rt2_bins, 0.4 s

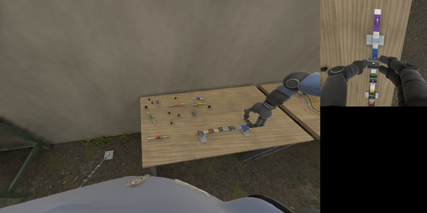R 639 -564 158, 1 1 -100, -96 -29 -1, 27, tips 0 -25 176, 15 24 178, -15 24 178. Base. Camera 131 1 825, 63 11 -77, 16 -99 -1

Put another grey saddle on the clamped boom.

0 127 124 119 129 128 128 234 128 128 128 128 128 128 128 128 128 128 128 128
